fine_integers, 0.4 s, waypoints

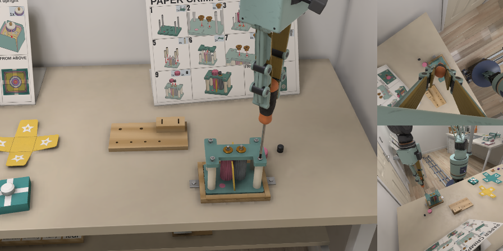R 495 -700 283, -1 -1 -100, -77 64 0, 29. Base. Camera -322 -510 869, 77 -3 -63, -5 -100 0
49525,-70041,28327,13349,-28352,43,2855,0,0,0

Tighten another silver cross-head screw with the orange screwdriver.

49595,-70246,27923,3062,-31276,10,2025,-14,4,1
